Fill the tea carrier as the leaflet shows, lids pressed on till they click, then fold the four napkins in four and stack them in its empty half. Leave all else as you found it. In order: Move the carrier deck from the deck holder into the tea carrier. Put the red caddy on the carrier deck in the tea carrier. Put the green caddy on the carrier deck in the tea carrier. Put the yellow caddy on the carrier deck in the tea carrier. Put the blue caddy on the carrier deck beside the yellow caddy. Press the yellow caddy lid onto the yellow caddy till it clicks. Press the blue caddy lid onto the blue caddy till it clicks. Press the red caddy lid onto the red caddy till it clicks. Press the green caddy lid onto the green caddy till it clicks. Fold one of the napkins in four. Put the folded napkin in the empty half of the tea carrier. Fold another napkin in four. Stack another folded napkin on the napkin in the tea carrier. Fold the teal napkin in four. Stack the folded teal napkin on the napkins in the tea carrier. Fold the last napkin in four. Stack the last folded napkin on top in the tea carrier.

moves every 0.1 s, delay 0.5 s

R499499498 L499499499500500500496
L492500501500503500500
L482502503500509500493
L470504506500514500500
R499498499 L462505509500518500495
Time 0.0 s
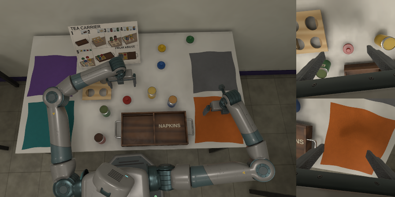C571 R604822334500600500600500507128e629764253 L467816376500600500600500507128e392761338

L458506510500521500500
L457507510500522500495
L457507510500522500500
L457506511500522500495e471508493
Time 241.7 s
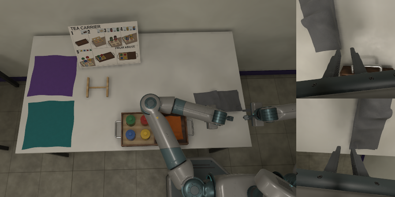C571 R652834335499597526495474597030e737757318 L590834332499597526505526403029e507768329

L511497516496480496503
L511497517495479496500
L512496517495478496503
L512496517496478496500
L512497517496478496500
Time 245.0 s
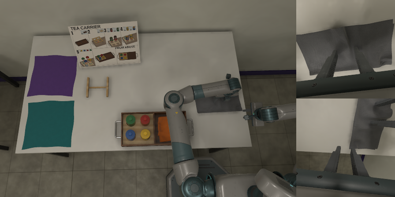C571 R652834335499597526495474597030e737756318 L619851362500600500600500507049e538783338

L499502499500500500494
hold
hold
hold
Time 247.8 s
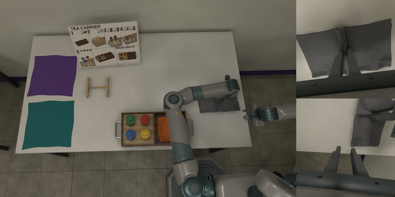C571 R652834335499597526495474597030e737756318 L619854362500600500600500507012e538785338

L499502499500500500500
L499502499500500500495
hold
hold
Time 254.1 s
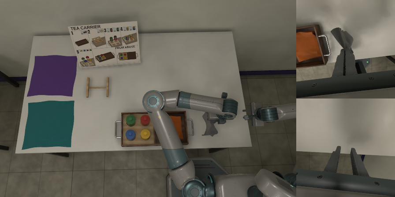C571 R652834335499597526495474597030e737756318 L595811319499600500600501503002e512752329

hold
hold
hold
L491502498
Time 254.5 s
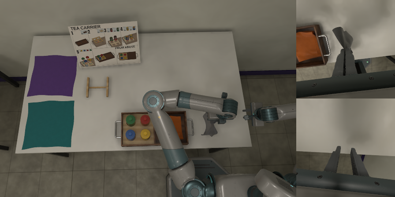C571 R652834335499597526495474597030e737756318 L595811319499600500600501503002e512753329

L481505498
L472508498
L468509498
L466510498
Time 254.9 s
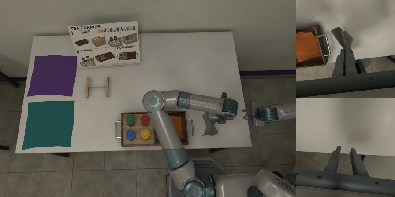C571 R652834335499597526495474597030e737756318 L595811319499600500600501503002e512753329

L465510498
L465510498
L465510498
L466510498
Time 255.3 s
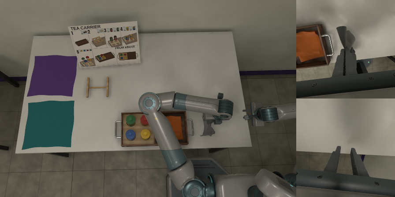C571 R652834335499597526495474597030e737756318 L589812319500600500600500503002e507754327

L466510497
L466511498
L466511498
L466512498
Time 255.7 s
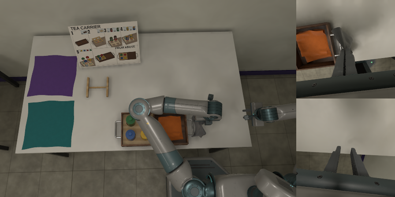C571 R652834335499597526495474597030e737756318 L578816319500600500600500503002e496758322

L466512498
L467513498501500500500
L468514498501500499500
L469516497500500498500
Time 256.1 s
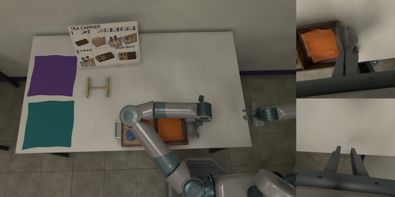C571 R652834335499597525495474597030e737756318 L567819318500600500600500503002e485762314

L469517498500500497500
L470518498500500497500
L471518498501500496500
L473518498501500496500
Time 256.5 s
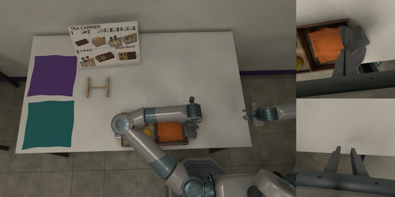C571 R652834335499597525495474597030e737756318 L556824318500600500600500503002e475766305

L474517498501500495500
L476517498500500495500
L478516499500500494500
L479515499501500494500
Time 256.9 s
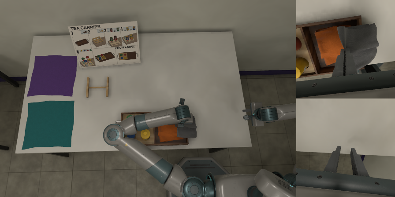C571 R652834335499597525495474597030e737756318 L546829318503600500600497503002e465771293

L480515499501500493500
L481514498501500493500
L481515498500500493500
L481515499500500493500
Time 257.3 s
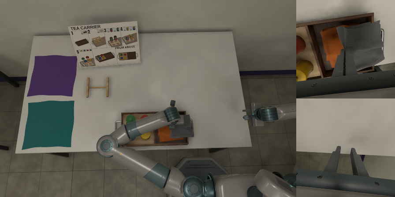C571 R652834335499597526495474597030e737756318 L538835317509600500600491502002e457774280

L482515499501500492500
L483514499501500492500
L484513498501500492500
L489509499
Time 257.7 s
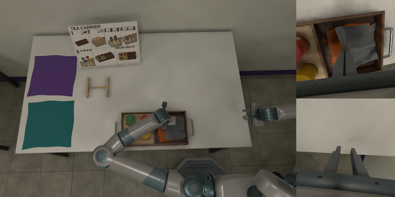C571 R652834335499597526495474597030e737756318 L532841317517599500599483502002e452776268

hold
hold
hold
hold
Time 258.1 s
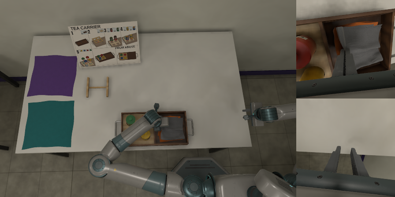C571 R652834335499597525495474597030e737756318 L526846317525597500597474502002e449777258

hold
hold
hold
L502498499
hold
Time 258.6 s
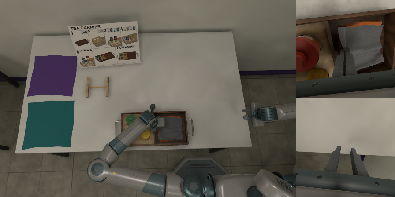C571 R652834335499597526495474597030e737756318 L523848317529596501596471502002e448777253

hold
hold
L501499499
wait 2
L503499499500500500510
L504498499500500500520
L505497499
L505497499
hold
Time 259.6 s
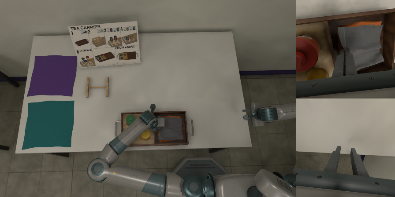C571 R652834335499597526495474597030e737756318 L524847317529596501596471502002e448777253

L503498500
L502499500
hold
hold
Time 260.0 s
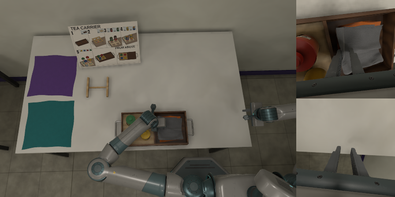C571 R652834335499597526495474597030e737756318 L524847317529596501596471502022e448777254

hold
L499494499
L498489499
L497484499
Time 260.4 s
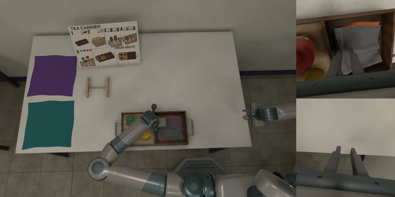C571 R652834335499597526495474597030e737756318 L525847317529596501596471502022e448777254

L497481499500500501500
R501499499 L498477499500501505500
R501498499 L500473500500503510503
R500497499 L503470502500505515500
R499496499 L505469503500507517500e512492546
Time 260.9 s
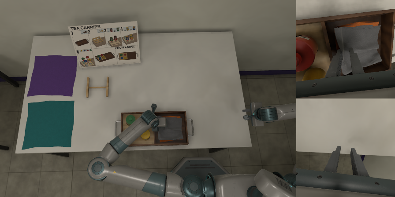C571 R652834335499597525495474597030e737756318 L525846317529596501596471502022e448777254

R495496498 L507472504501511517500e514490549
R491497496498501500500 L509476504501515515500
R487497494 L511483504501518511500
R484497494497502501500 L512489504501520507500
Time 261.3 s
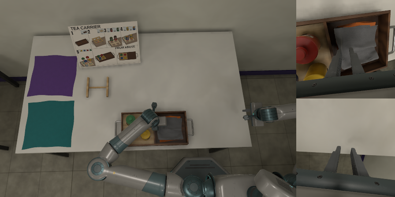C571 R652834335499597526495474597030e737756318 L524839317525597501597475501025e448775256

R482497493497502501500 L513494504501522504500
R481498493496502500500 L513497503500522501503
R480498492496501500500 L513499503500522500500
R480498493496501500500 L513500503500522500500
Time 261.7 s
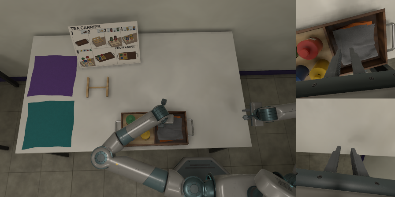C571 R651833335499597525496475597030e735756319 L526830319507600500599493490025e452773269

R480498493496502500500 L514501504500522500500
R480498493 L514500504500523499500
R481498493497502501500 L514500504500523499500
R480498492497502501500 L513500503501522499500
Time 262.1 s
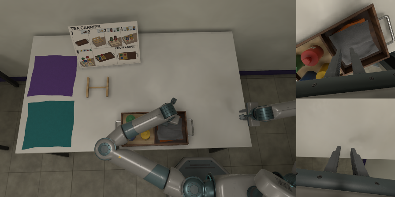C571 R645833333499598522498478598030e729755322 L530828320501600500595499468026e456772278

R481498492496502501500 L513500503501522500500e508499515
R480498492496502500500 L514501503501522500500e509499515
R480498493496502500500 L513501504500522500500
R480498493496501500500 L513501504500522500503
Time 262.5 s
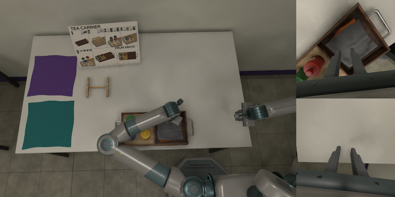C571 R638832331500598517499483598030e722754326 L534828321501600499584499445028e459772283

R480498493496501500500 L513500503500522500500
R481498492496501500503 L513500503501522500500
R481497492497502501500 L514500503501523500500
R481497492497502501500 L513500504501522500500
